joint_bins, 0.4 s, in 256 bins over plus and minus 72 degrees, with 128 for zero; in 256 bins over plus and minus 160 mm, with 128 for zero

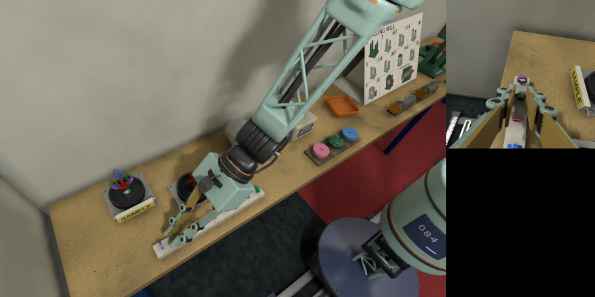R joints 36 45 118 128 30 -160, 808 -393 55, 68 0 -73, 0 -100 0, 21. Torso joints 146. Camera 865 -146 718, -38 -50 -78, -84 54 5

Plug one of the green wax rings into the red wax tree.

128 125 128 124 126 132 31 128
